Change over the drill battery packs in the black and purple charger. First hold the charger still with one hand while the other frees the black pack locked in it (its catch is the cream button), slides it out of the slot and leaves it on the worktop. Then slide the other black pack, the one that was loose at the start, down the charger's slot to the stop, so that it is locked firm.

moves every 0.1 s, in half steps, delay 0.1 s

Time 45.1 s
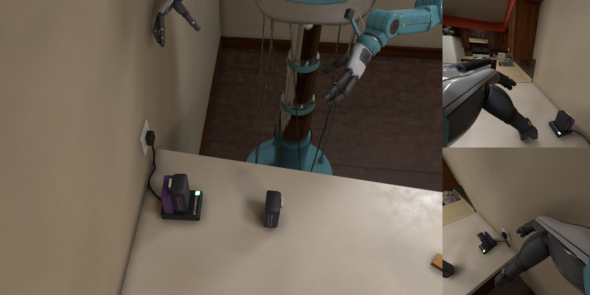C553 R455747542537568436409513461096t515488623i521606624m504606625e484712652 L556732471424564486499521598096t515512623i521394624m504394625e647731545

hold
Lt507496501i500497499m500499500
Lt537474501i501491496m500491499
Lt558443487i503475486m500478495
Lt550418467i505470479m500461483
Lt510412453i504473478m500465479
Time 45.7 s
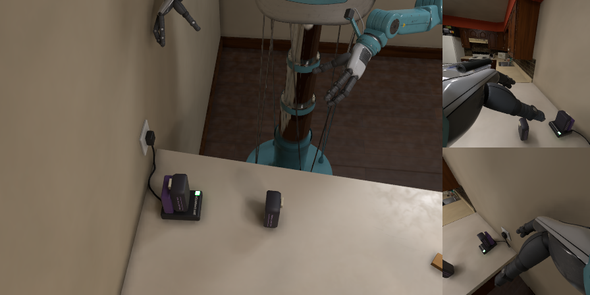C553 R455747542537568436409513461096t515488623i521606624m504606625e484712652 L556732471424564486499521598089t553488623i522385620m504383624e647731545

Lt485438464i503484485
Lm500491491
Lt486490496
Lt492495498i500498497
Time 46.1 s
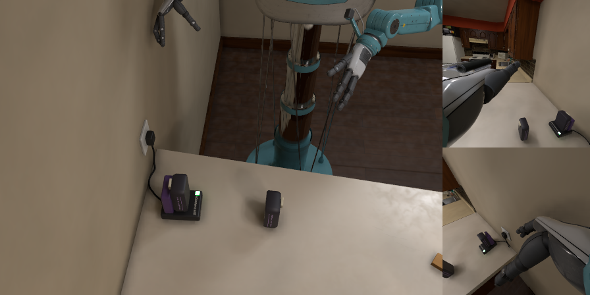C553 R455747542537568436409513461096t515488623i521606624m504606625e484712652 L556732471424564486499521598033t564401577i527359600m504348604e647731545

R503500484t500506501i500494501m500494500 L494500498500504496500
R506500458502502502500t500511501i500489501m500489500 L484498495498508492500
R510498425504506506500t500509502i500494501m500495500 L471498488495514484500i500500499
R512494397506508508500t501525502i500485502m500491500 L459498484493522478500
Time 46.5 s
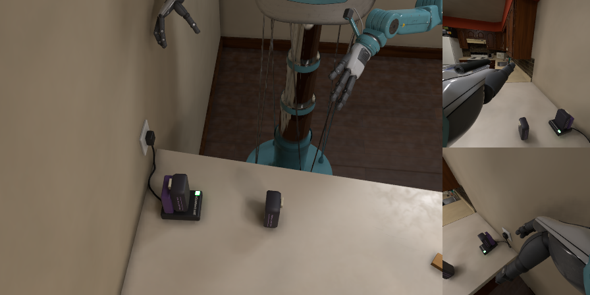C553 R456747538536568436409513462091t515494624i521599626m504601625e483716648 L555732471426566488503522598029t556396575i526359600m504347602e646730542

R513490379506510508500t500502500i500498500m500497500 L449496481491526474500i500499499
R513486375506510508500t500514500i500490500m500494500 L445496479488530471500i500499499
R513478377507510510500t500490498i500505498m500501500e477552345 L441494481486532471500i501496495
R511472377507510510500t500492499i500505499m500501500 L441494483484530471500
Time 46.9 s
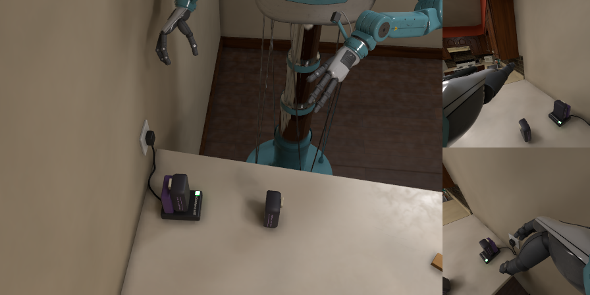C553 R459745514528573437406509468070t515507626i521590626m504594625e480735620 L545732467438578495525526593028t556396575i526360601m504347602e640723529

R509466379507510510500 L441496483480530473500
R509458381507510510500 L441496481480532473500
R507450383507510510500 L441496481479532475500
R504444386507510510500e500468356 L441496483477530475500
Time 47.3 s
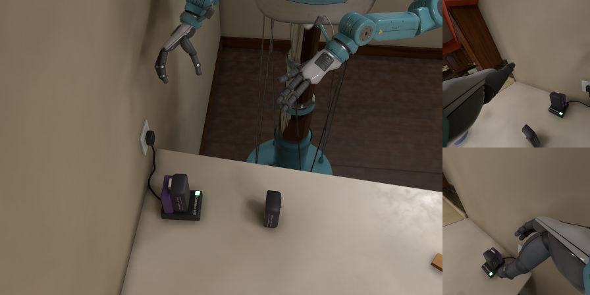C553 R460739489518578440403504476080t515499625i521595625m504595625e478739586 L532732464455589497551529581028t556396575i527359600m504347602e630713517

R502436390507510510500e500454364 L441498485477530477500
R500428394507510510500e505442370 L441496485475530479500
R498422400505510510500 L441496485473532481500
R495416406505510512500 L443498485473532481500
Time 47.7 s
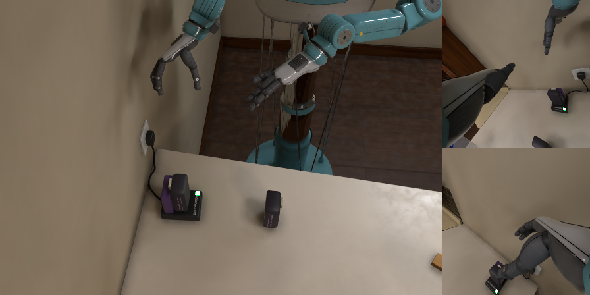C553 R460726465508582444401498484081t515499625i521595625m504595625e479730556 L520731460469595490573531561028t556396575i527359600m504347602e618703511

R493408412507512512500 L445498487473530483500
R491404418507512510500 L445500489471528486500e444456495
R492404428504510508500 L453500489475524489500e454452495
R491410438504508508500 L465498490482520493500e462460496
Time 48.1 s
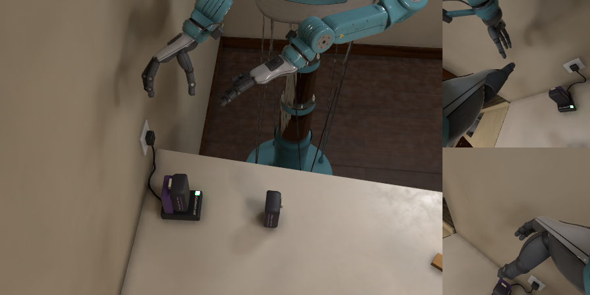C553 R458704444495586449401490493081t515499625i521595625m504595625e483705530 L507731456478594475589530534028t556396575i527359600m504347602e602692509

R492432456504506506500 L480498493488512495500e474474499
R495458476502504504500 L490498497492506496500e486484501
R497482490 Le496492500
L498500500
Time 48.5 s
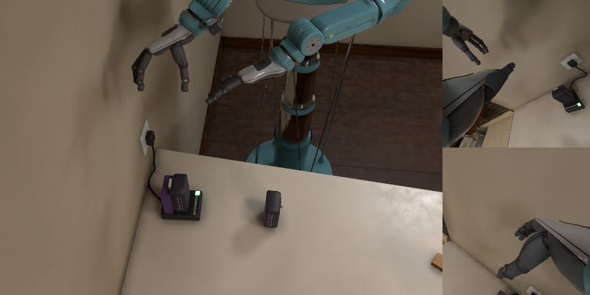C553 R457692436490587451401486497081t515499625i521595625m504595625e485692523 L503731454479593469593529524028t556396575i527359600m504347602e598688509

hold
hold
hold
R500500500e484496503
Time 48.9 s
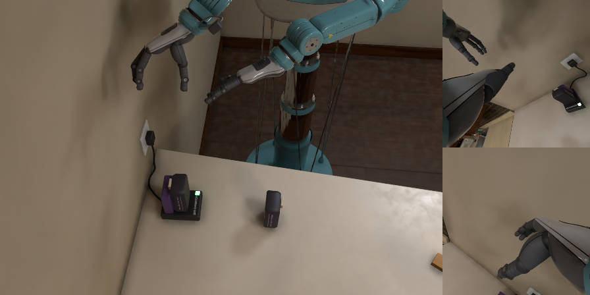C553 R456692436490587451401486497081t515499625i521595625m504595625e485692523 L503731454479593469593529524028t556396575i527359600m504347602e598688509

Re464488506
Re456480506
R500500500e454474509
Re457472510
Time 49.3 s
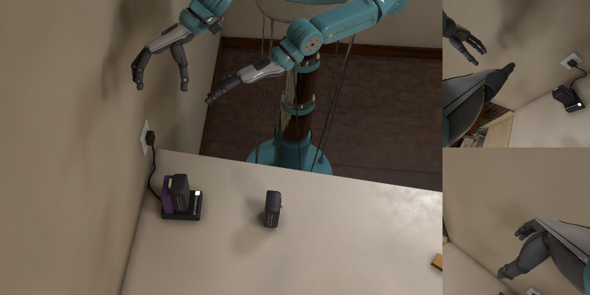C553 R457692436489587451401486497081t515499625i521595625m504595625e479690524 L503731454479593469593529524028t556396575i527359600m504347602e598688509

Re460468508
Re464466508
Re466462508
Re469460510
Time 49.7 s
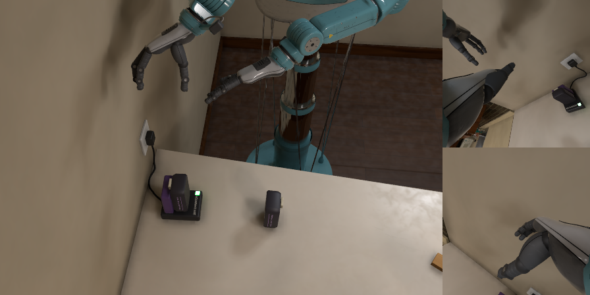C553 R457692436489587451401486497081t515499625i521595625m504595625e471683526 L503731454479593469593529524028t556396575i527359600m504347602e598688509

Re474460507
Re476458509
Re480454507
Re484454507
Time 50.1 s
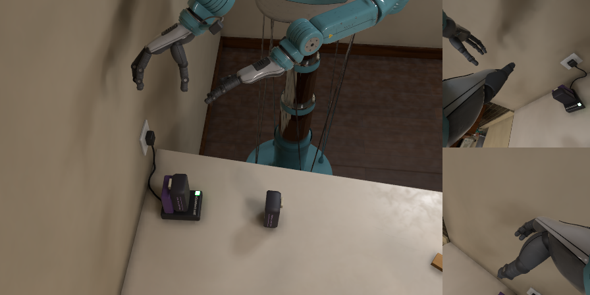C553 R457692436489587451401486497081t515499625i521595625m504595625e464672528 L503731454479593469593529524028t556396575i527359600m504347602e598688509

Re486456507
Re492454506 Le500498500
Re494442506
Re498444506
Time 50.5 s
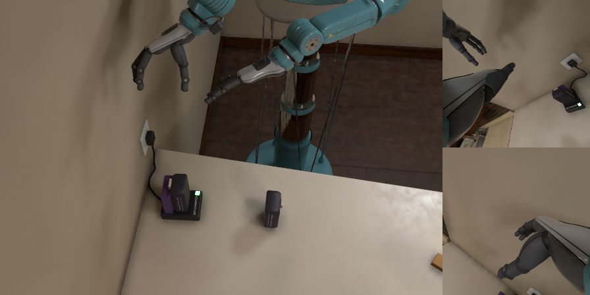C553 R457692436490587451401486496081t515499625i521595625m504595625e463666529 L503731454479593469593529524028t556396575i527359600m504347602e598688509

Re504452504
Re508450504
Re510456503
R500500500e514454503
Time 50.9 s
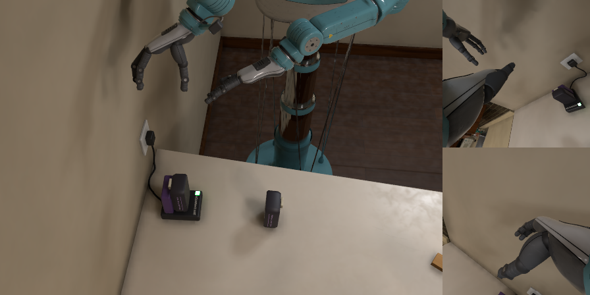C553 R457692436490587451401486497081t515499625i521595625m504595625e463654530 L503731454479593469593529524028t556396575i527359600m504347602e598688509

Re520454501
Re520460501
hold
hold
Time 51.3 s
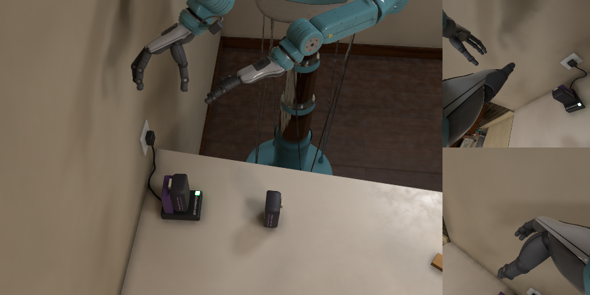C553 R457692436490587451401486497081t515499625i521595625m504595625e467645530 L503731454479593469593529524028t556396575i527359600m504347602e598688509

hold
hold
hold
R500502500 L500502500
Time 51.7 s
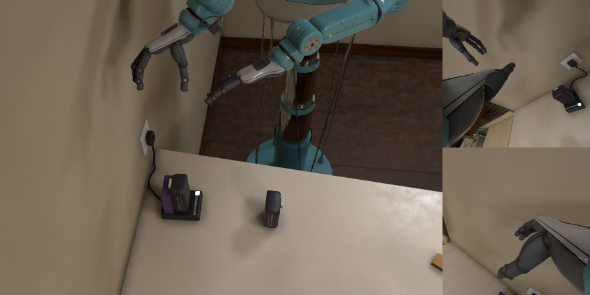C553 R457692436490587451401486497081t515499625i521595625m504595625e467645530 L503731454479593469593529524028t556396575i527359600m504347602e598687509

R500506500e496514500 L500506500e500512502
R500514500e490528501 L500514500e500524502
R498522500e490540501 L500520500e500532502
R498526498e490544501 L500526500e500536502
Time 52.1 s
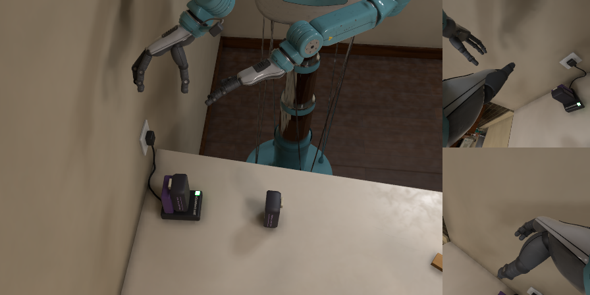C553 R457694436490587451401486497081t515499625i521595625m504595625e466648530 L503733454479593469593529524028t556396575i527359600m504347602e598690509

R500532498e492550498 L500534500e498542504
R500538500e492554498 L500538500e498546504
R500546500e492558500 L500544500e498550504
R500550500e492562498 L500550500e498554504
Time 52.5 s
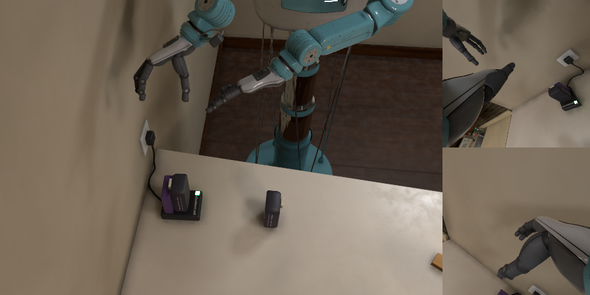C553 R456703436490587451401486497081t515499625i521595625m504595625e464661530 L503742454479593469593529524028t556396575i527359600m504347602e598702510

R500550500e494562498 L500550500e498554504
R500546500e494558500 L500546500e498550504
R500538500e496550500 L500538500e498544502
R502536500e496546500 L500536500e498542500
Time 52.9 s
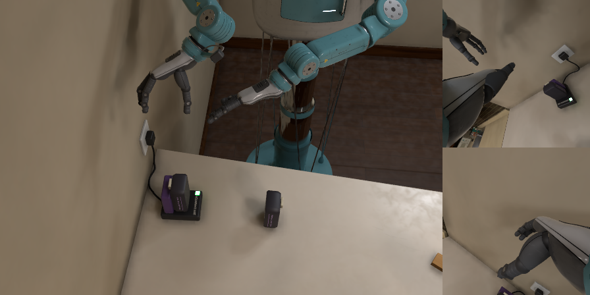C553 R456712436490587451401486497081t515499625i521595625m504595625e463671530 L503751454479593469593529524028t556396575i527359600m504347602e597710511

R500540500e496548500 L498538500e500544500
R500546500e496554500 L500546500e498548502
R500542500e496552500 L500544500e500546502
R500538500e498548500 L500538500e500544500
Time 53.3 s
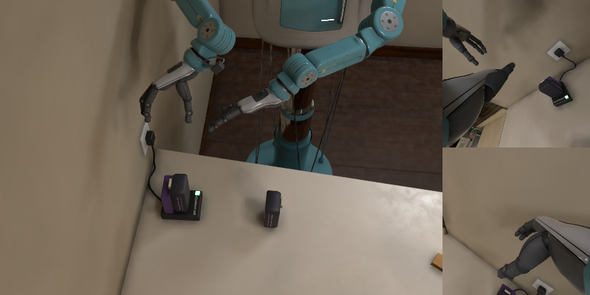C553 R456722436490587451401486497081t515499625i521595625m504595625e462684529 L503761454479593469593529524028t556396575i527359600m504347602e597722511

R502542500e498550498 L500540500e500546500
R502542500e498552498 L500542500e500546500
R500542500e496552498 L500544500e500548500
R498546498e496554498 L500546500e500550500
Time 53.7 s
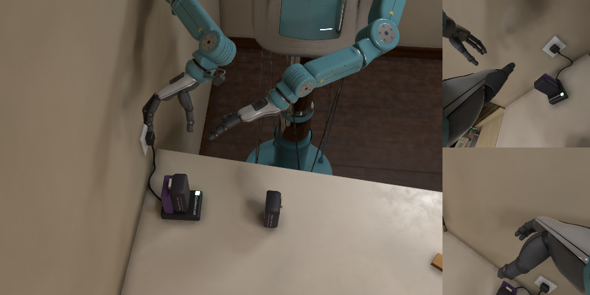C553 R457731436490587451401486497081t515499625i521595625m504595625e462695529 L503769454479593469593529524028t556396575i527359600m504347602e597732511

R500546498e498554498 L500544500e500548500
R500542500e496550498 L500540500e500546500
R500538500e496548500 L500540500e500544500
R500540500e496548498 L500540500e500544500
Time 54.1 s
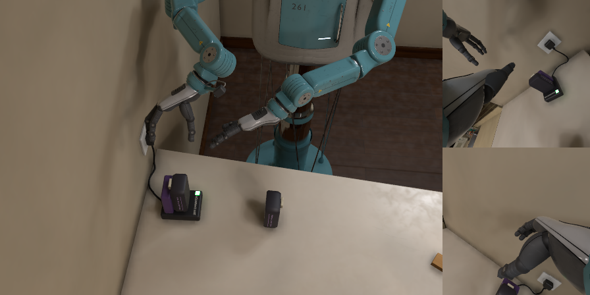C553 R457739436490587451401486496081t515499625i521595625m504595625e462704529 L503778454479593469593529524028t556396575i527359600m504347602e597740511

R500542500e496548498 L500540500e500544498
R500540500e496548498 L500540500e502544498
R500540500e496550498 L500540498e502546498
R500544500e496552498 L500544498e500548498
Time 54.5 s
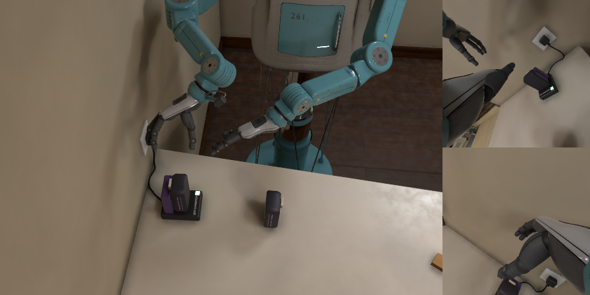C553 R457747436490587451401486497081t515499625i521595625m504595625e461714529 L503786454479593469593529524028t556396575i527359600m504347602e597749511

R500544500e496552498 L500544500e502550498
R500544498e496554496 L500544500e502550498
R500546500e496556496 L500546500e502550498
R500546500e496556496 L500546500e502550498
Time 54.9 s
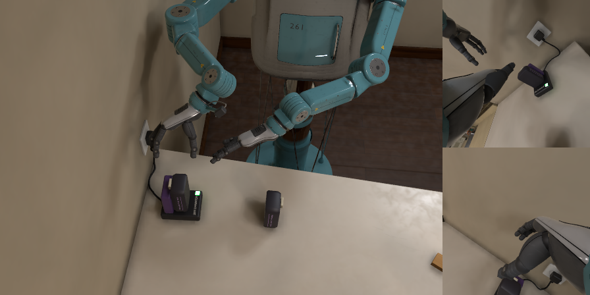C553 R457757436490587451401487496081t515499625i521595625m504595625e460725528 L503796454479593469593529524028t556396575i527359600m504347602e597760510

R500542500e496552496 L500542500e502550498
R500542500e496552496 L500540500e502548496
R500542500e496552496 L500542500e502548496
R500544500e496554496 L500544500e502550498
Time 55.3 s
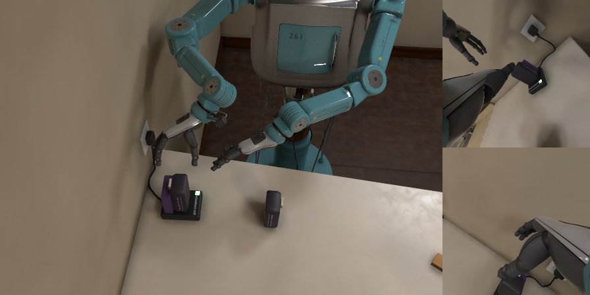C553 R457768436490587451401486497081t515499625i521595625m504595625e459740527 L503806454479593469593529524028t556396575i527359600m504347602e598773510

R500542498e496552496 L500544500e502550498
R500540500e496552496 L500540500e502548496
R500540500e496552496 L500540500e502548496
R500542500e496552496 L500540500e502548496
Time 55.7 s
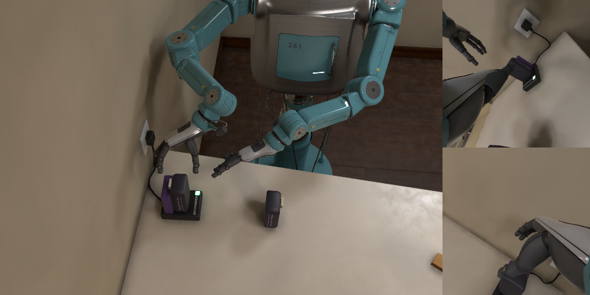C553 R457775436490587451401486497081t515499625i521595625m504595625e458748527 L503814454479593469593529524028t556396575i527359600m504347602e598781509

R500542500e496554496 L500540500e502548496
R500540500e496554494 L500540500e502548496
R500538500e496554494 L500540500e502548494
R500536500e496556494 L500538500e502550494
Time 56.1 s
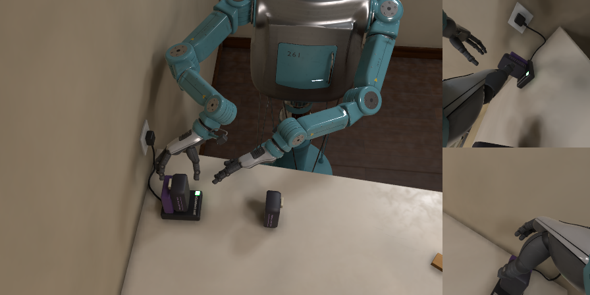C553 R457785436490587451401486496081t515499625i521595625m504595625e457763525 L503824454479593469593529524028t556396575i527359600m504347602e598794508

R500534500e498556492 L500532500e502550494
R500528500e498552492 L500528500e502546492
R500522500e500542494 L500522500e500534496
R500514500e502534496 L500514500e500522500
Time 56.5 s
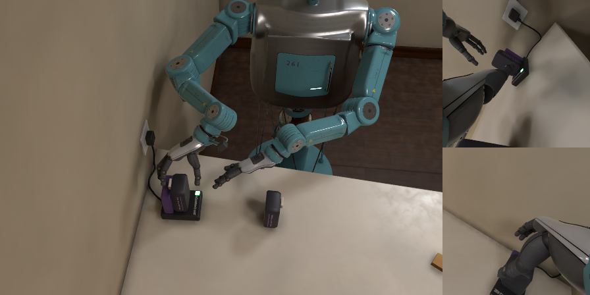C553 R457791436490587451401487496081t515499625i521595625m504595625e457771524 L503829454479593469593529524028t556396575i527359600m504347602e599802507

R500508502e504524498 L500506502e498512502
R500504502e502514500
hold
hold
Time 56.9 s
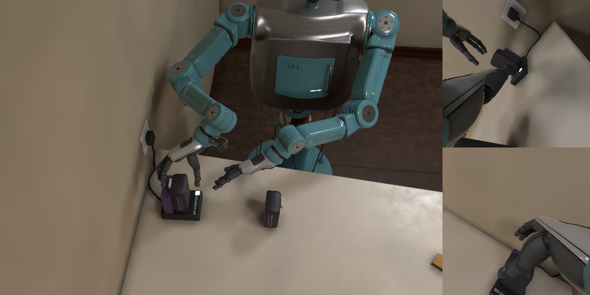C553 R456792436490587451401486497081t515499625i521595625m504595625e457777524 L503830454479593469593529524028t556396575i527359600m504347602e598805507

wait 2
R500500500 L500500500
Re500508498 Le500508496
Re498512494 Le502516492
Re498514492 L500500500e501520488
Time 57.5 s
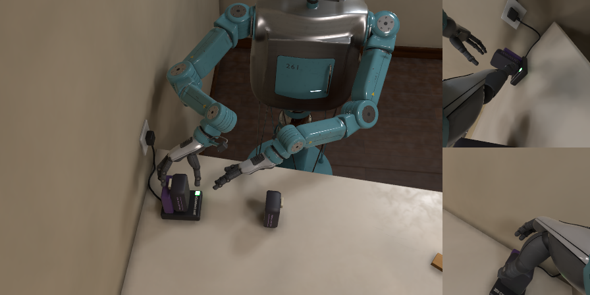C553 R457792436490587451401487496081t515499625i521595625m504595625e457778523 L503831455479593469593529524028t556396575i527359600m504347602e599807506

R500498500e498516492 Le501520486
Re497518490 Le501524486
R500498500e497520490 Le499526484
Re497522488 Le499528482
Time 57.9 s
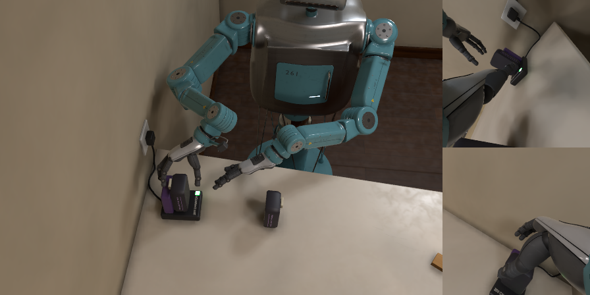C553 R457792436490587451401486497081t515499625i521595625m504595625e457781522 L503830455479593469593529524028t556396575i527359600m504347602e599810504

Re497522488 Le499528480
Re497522488 Le499530480
Re497522486 Le497528480
Re499524486 Le495528480
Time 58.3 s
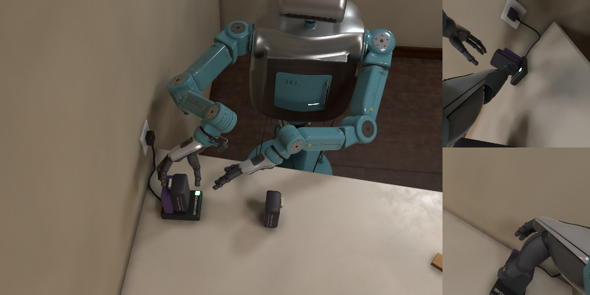C553 R457791436490587451401486496081t515499625i521595625m504595625e456785519 L503830454479593469593529524028t556396575i527359600m504347602e599816500

Re499524486 Le495528480
Re499522486 Le495526480
Re499518488 Le495522482
R500502500e499516490 Le495520486
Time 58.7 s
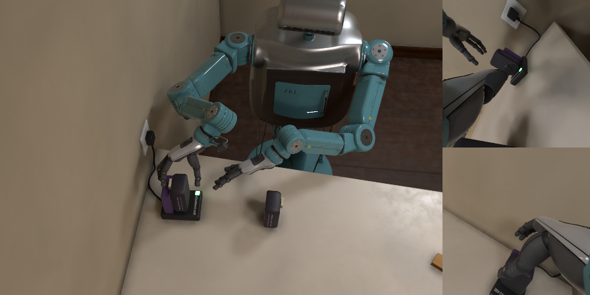C553 R456791436490587451401486496081t515499625i521595625m504595625e456790516 L503830454479593469593529524028t556396575i527359600m504347602e598822495

Re500516492 L500502500e495516488
Re500512492 Le497514490
R500502498
Re498502498 Le498508496
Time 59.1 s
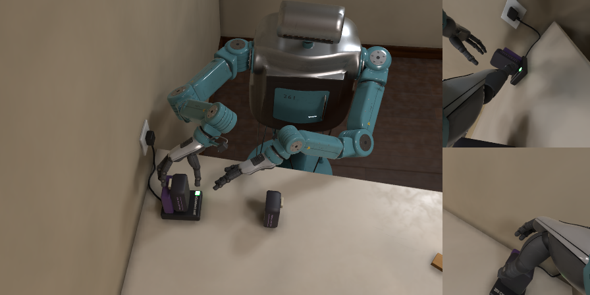C553 R456792436490587451401486497081t515499625i521595625m504595625e456793514 L503831454479593469593529524028t556396575i527359600m504347602e597826492

R500502500
hold
hold
hold
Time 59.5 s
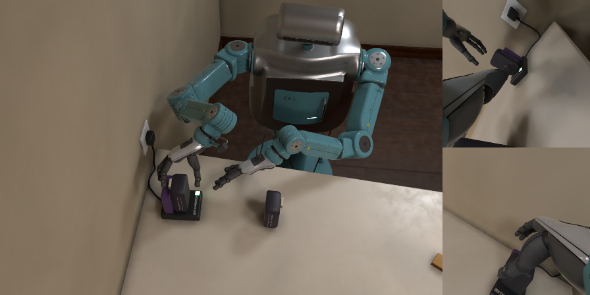C553 R457792436490587451401486497081t515499625i521595625m504595625e456793514 L503830454479593469593529524028t556396575i527359600m504347602e596827492

R500502500
hold
Re491480511
Re483462521
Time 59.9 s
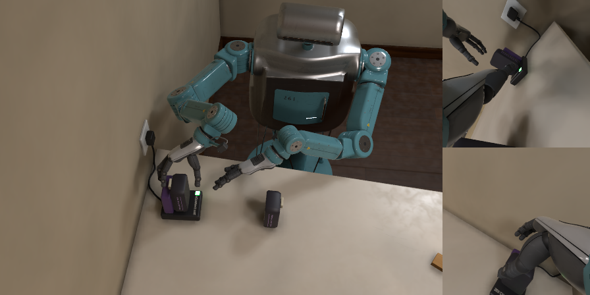C553 R457792436490587451401486496081t515499625i521595625m504595625e456793514 L503831454479593469593529524028t556396575i527359600m504347602e596827492

Re485456521
Re487456523
Re491458521
Re493456518
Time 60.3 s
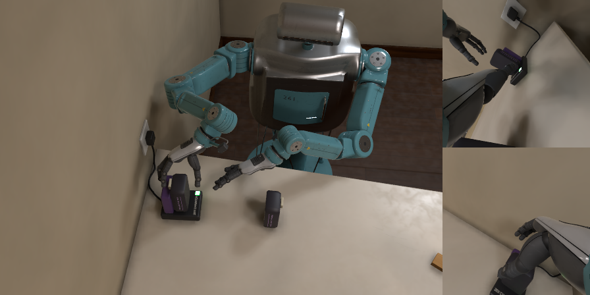C553 R456792436490587451401486497081t515499625i521595625m504595625e453785518 L503831454479593469593529524028t556396575i527359600m504347602e596827492

Re499454520 Le500504500
Re501450522
Re505452520
Re509452520
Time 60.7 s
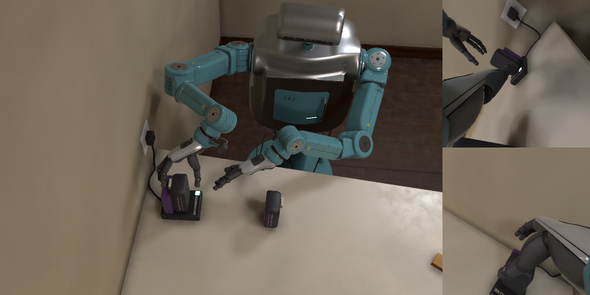C553 R456792436490587451401486497081t515499625i521595625m504595625e453775522 L503831454479593469593529524028t556396575i527359600m504347602e596827492

Re513454517
Re515454519
Re521452517
Re525452517
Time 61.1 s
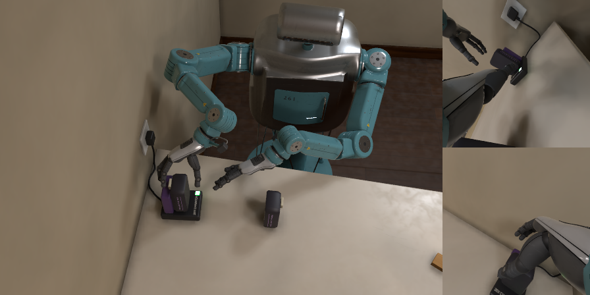C553 R456792436490587451401486497081t515499625i521595625m504595625e455765526 L503831454479593469593529524028t556396575i527359600m504347602e596827492

Re523462513
hold
hold
R500500502 L496502498
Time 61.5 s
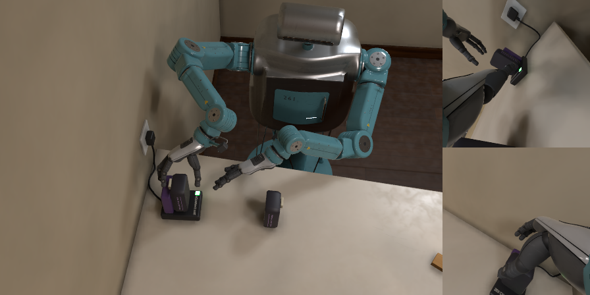C553 R456792436490587451401486497081t515499625i521595625m504595625e459757528 L503831454479593469593529524028t556396575i527359600m504347602e596827492

R497500520502506500500 L485502489500502500500e498482494
R492500539506514500500e486504509 L475502479e492466492
R489502553508520500500 L468502472e484460495
R487504555508522498500 L464504472e478460497
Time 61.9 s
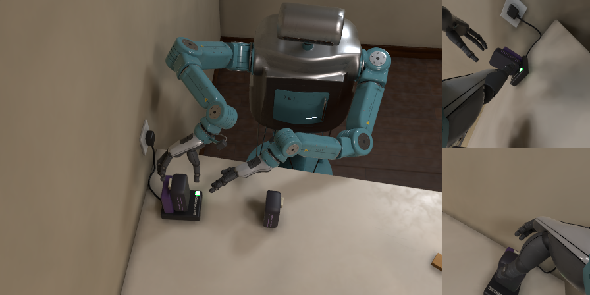C553 R455792443486588455401487505081t515499625i521595625m504595625e457757530 L498831451479593469593529523028t556396575i527359600m504347602e594821491

R492500541506518498500 L473502480e484468499
R497500522504510500500 L487500489e494480498
R498500508 L496500494
hold
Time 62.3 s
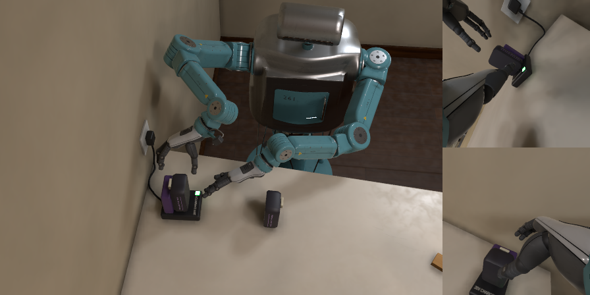C553 R454792449483589458402487513081t515499625i521595625m504595625e456756532 L495831448479593469593529523028t556396575i527359600m504347602e591816491

R500500500502500500500
hold
hold
R500508496 L486510499e492492502
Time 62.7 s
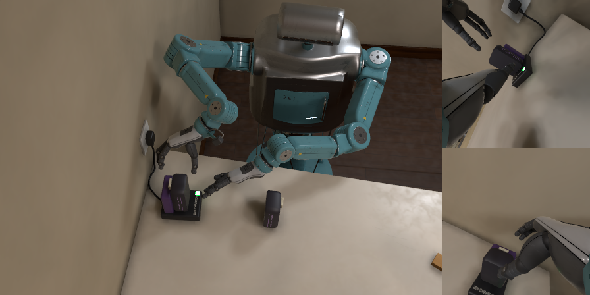C553 R454792449483590459402487513081t515499625i521595625m504595625e457756532 L495831447479593469593529523028t556396575i527359600m504347602e591816491

R498516492 L470518498500502500500e480482505
R497524488 L464526496e472480508
R497528488 L466532494e472484510
R499526488 L478532495e484492507
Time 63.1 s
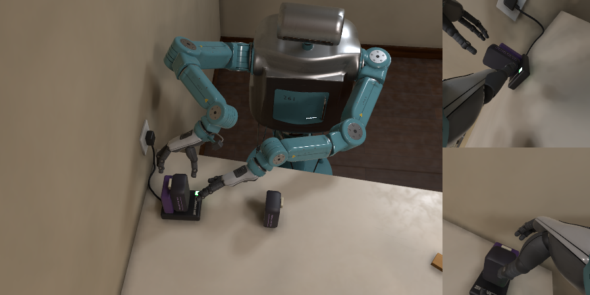C553 R453797447483590459402487513081t515499625i521595625m504595625e457758530 L488837447478593469593529522028t556396575i527359600m504347602e586812492

R499522488 L490530499e498496502
R499518490 L498522500e504498500
R500518492 L502514500e506498498
R500516494 L500512500e506498500
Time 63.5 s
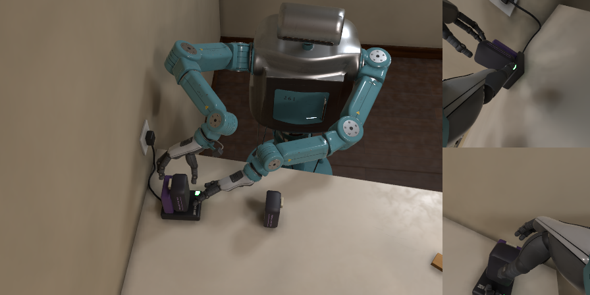C553 R453800445483590459402487513081t515499625i521595625m504595625e457760528 L487841446478593469593529522028t556396575i527359600m504347602e586812493

R502514494 L500512500e504498498
R502508496 L502514500e506498498
R500504498 L504516502i500498497e508500498
R500502498 L504518502i501499497e508500498
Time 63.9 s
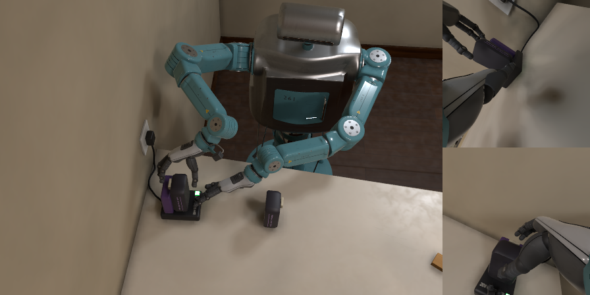C553 R453803444483590459402487513081t515499625i521595625m504595625e457761527 L487844446478592469593530522029t556396575i526357598m504347602e587811492

L504524502i501499498e506502498
L504528500e502502500
L504534500i503504503m501501501e500502502
L502538500i504504504e496502502
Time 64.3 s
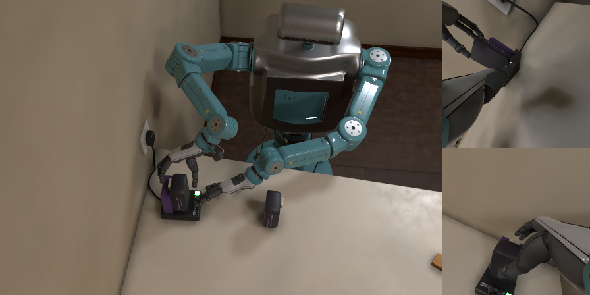C553 R454803444483590459402487513081t515499625i521595625m504595625e457761527 L487846447475591468592533522033t556396575i524353592m503344599e589811491

L502540498i505505504m502503504e494502504
L504536498
Li505508508m503505506
Li506510511m503507508
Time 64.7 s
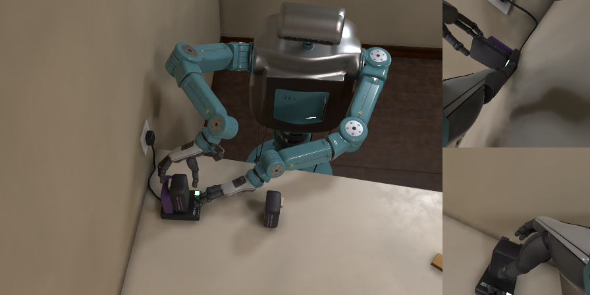C553 R454803444483590459402487513081t515499625i521595625m504595625e457761527 L487848446473591468591535522036t556396575i524349586m503341594e590812491

Li506511513m503509512
Li506514515m503510513
Li507513515m503511513
R496502498 Li507513515m503510512
